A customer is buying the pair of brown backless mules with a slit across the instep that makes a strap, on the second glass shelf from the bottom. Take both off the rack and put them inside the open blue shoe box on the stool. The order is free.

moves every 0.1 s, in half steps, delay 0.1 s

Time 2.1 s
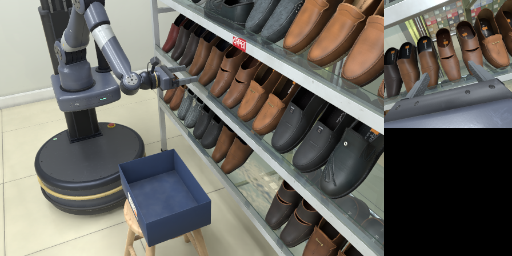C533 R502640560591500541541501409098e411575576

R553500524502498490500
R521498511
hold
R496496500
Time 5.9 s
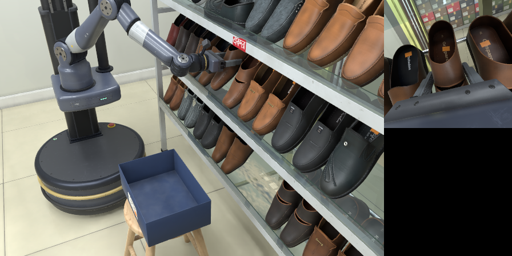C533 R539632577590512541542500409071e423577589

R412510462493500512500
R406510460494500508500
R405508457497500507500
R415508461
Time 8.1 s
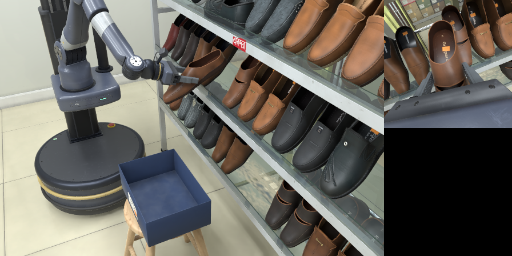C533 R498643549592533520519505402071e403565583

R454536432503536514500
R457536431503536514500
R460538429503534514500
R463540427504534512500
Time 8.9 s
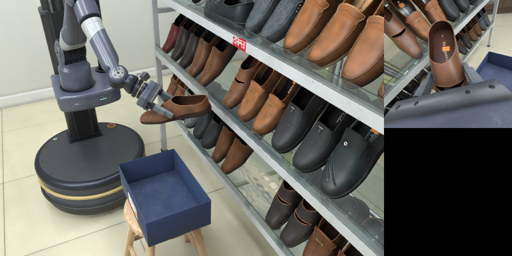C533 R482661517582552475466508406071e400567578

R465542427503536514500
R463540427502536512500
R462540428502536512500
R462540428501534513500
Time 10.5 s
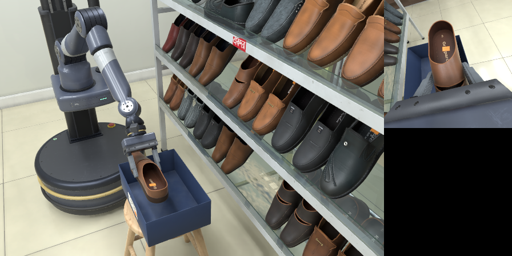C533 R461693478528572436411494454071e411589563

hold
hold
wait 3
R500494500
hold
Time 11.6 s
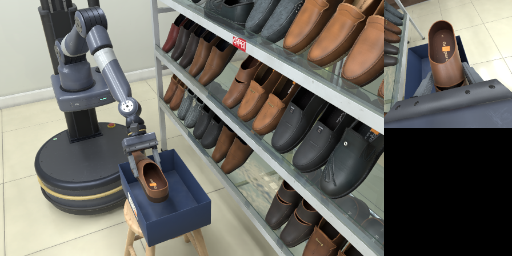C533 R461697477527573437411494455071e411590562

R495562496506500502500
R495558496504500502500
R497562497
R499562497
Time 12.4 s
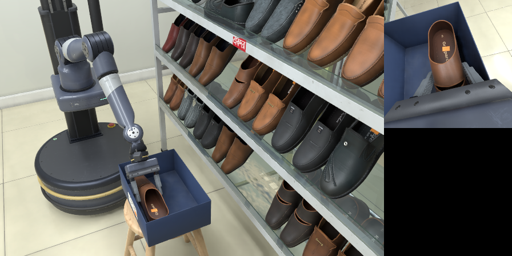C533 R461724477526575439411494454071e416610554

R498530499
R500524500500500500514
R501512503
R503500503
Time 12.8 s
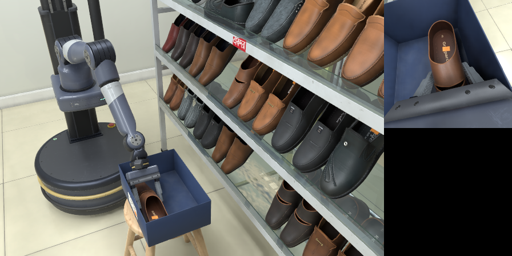C533 R461728476526575439411494454080e416615553

hold
hold
hold
hold
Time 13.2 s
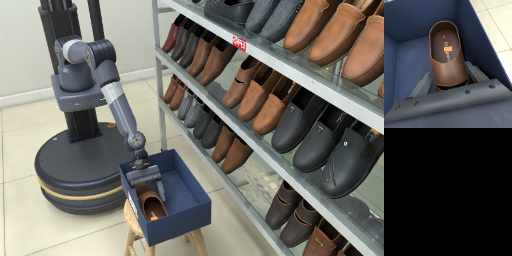C533 R461728477526575439411494454085e417615553

hold
hold
hold
R500474500
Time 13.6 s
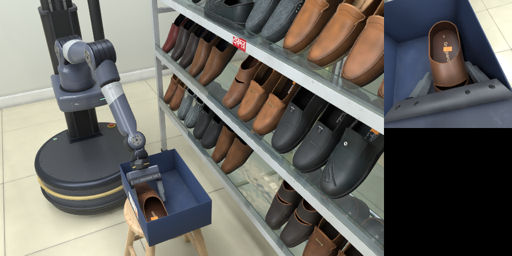C533 R461728477526575439411494454085e417615553

R499446502
R497420501
R497408503
R497396501499500497500
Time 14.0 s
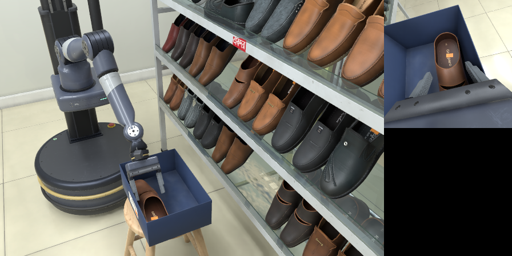C533 R461710477526575439411494454085e414603556

R500396504495498496500
R506398511492494493500
R516398519492488488503
R529416534493480486500
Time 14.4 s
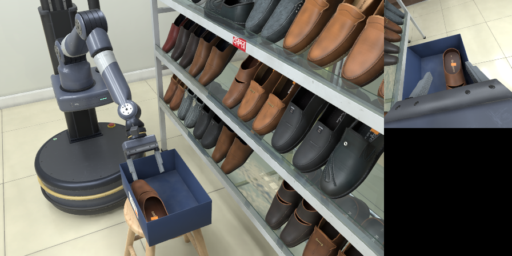C533 R464687479535569437414498449088e409587563

R542436545494474482500
R547452549497472481500
R543460548497470481500
R542462550497468481500
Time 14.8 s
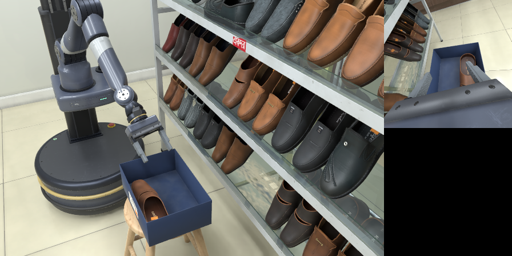C533 R473678489555562444426506433088e407579568

R540462549499468480503
R539462548499470480500
R539462548497470481504
R540460549495470481500
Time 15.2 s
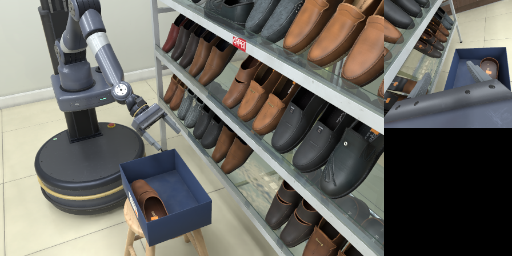C533 R482670499574553458444514418092e405576570

R540460551498470480500
R538460550498470480500
R540460551496468479500
R539460548495470481500
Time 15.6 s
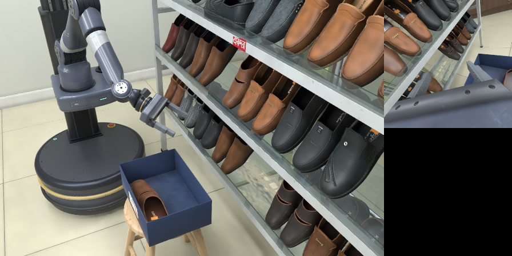C533 R491662510589539476467518407092e405576571

R538460550495470481503
R535460551494470478500
R537460552494470478500
R537460552496472479500
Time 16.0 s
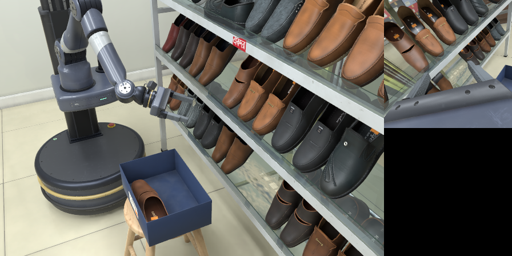C533 R500653523597523498494517402095e407577570

R535460551496472479500
R533458550496470479500
R533460550496470479503
R541460553496470479500
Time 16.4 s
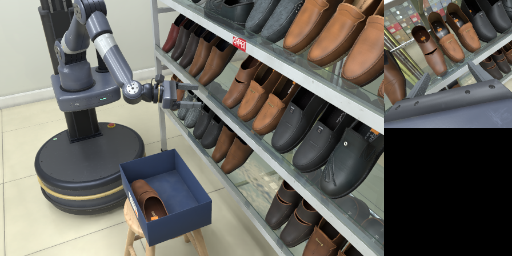C533 R507645532598510517515514402098e411580570

R546466551496472479500
R553474545495474481500
R554484537496478483500
R534492523497486490500
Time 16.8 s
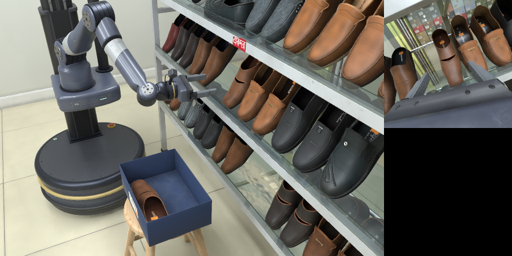C533 R520640543593496537537507407098e418588569

hold
hold
R498498499
R504498502498500499497
R527498507494498498500
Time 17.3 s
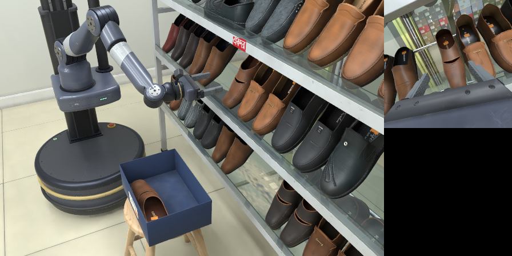C533 R521640543593496537538506408096e419590569

R554498511493494497500
R566498518493494497500
R568496524494496498500
R567496527
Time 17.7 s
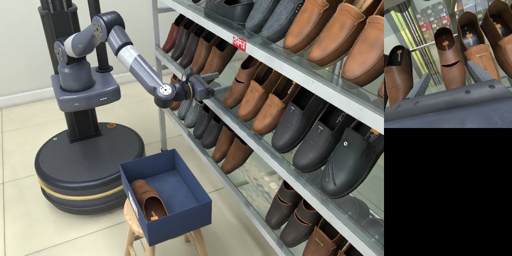C533 R535640546591497541541500409095e427598571

R563496530
R557494530501500498500
R548494524
R538496518
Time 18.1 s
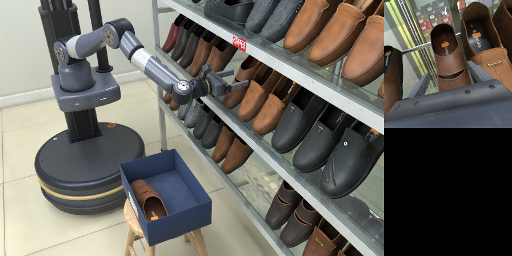C533 R548639552591496542542500409095e433605574

R527494513
R514496508
R503496503
hold
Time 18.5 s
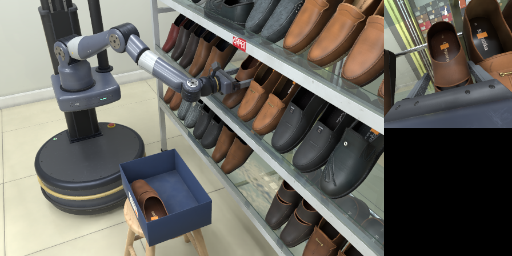C533 R552639554591496541541500409095e435607575

R499498502500500500460
R499498502500500500460
R497498503500498500460
R498500506500498500460
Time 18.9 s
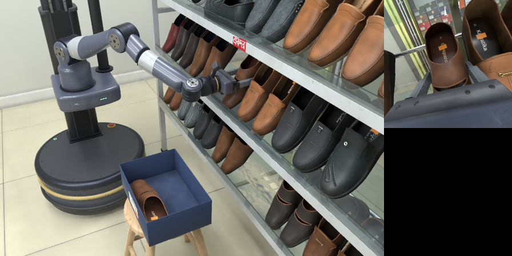C533 R552639554591496542542500409079e435607575

R498500504500500500490
R499500502500500500490
R499500502500500500490
R499500502500500500490
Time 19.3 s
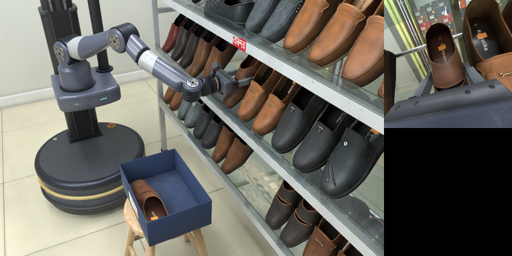C533 R552639554591496541542500409072e435607575

R498500504500500500490
R498500504498500499490
R498500504500500500490
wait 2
R504484506498500504500
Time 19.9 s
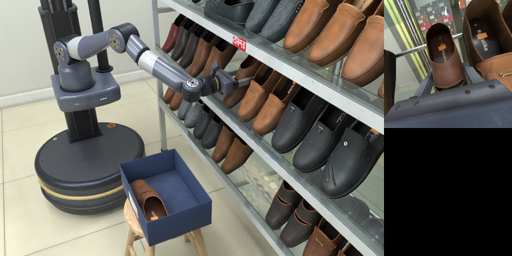C533 R552639554591496542542500409071e435607575

R511468509497500507500
R511454509494500510500
R499458502493500512500
R470480488492500514500
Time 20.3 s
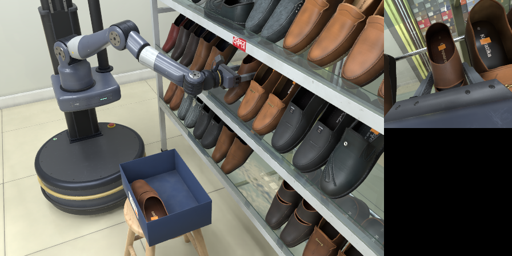C533 R554633555591503542542500409071e434602577

R440500473492500519500
R418508462492500519500
R409508458492500514500
R407510458494500508500
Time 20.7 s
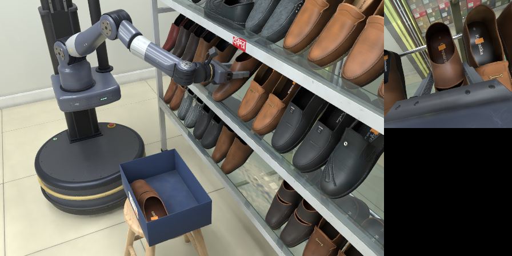C533 R538634548589519541541500409071e425591575

R405508457498500506500
R412506462498500506500
R427506468
R457502483499498502500
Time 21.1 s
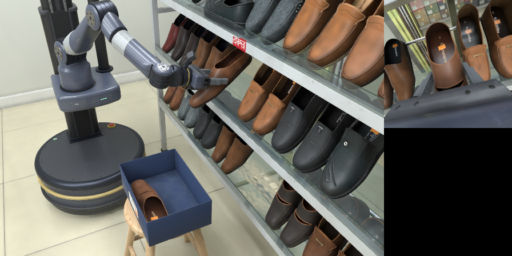C533 R521635540589523540541500409071e416583571

R485498494
hold
hold
R484506487501510503500
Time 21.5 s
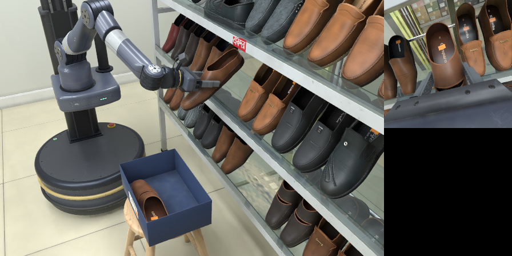C533 R518636538588524541542500409071e415583571

R470516473504520506500
R459522462505526509500
R455528456506530511500
R456530454506532511500
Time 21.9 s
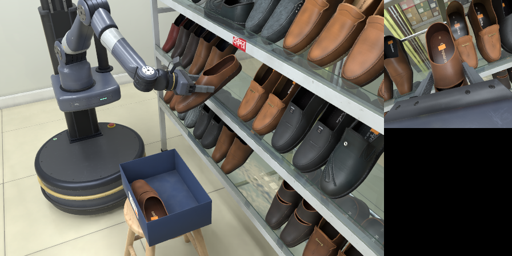C533 R511641531592529525524505403071e410578571

R462532456506532511500
R465532458506532511500
R469532459506532511500
R472536458506532511500
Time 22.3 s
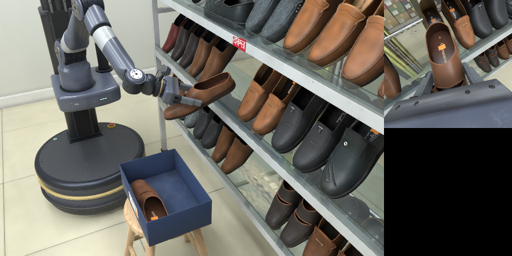C533 R503649521593536503499511401071e407575572

R475538460506532511500
R478536463506532511500
R478536463506532511500
R480536464504532510500
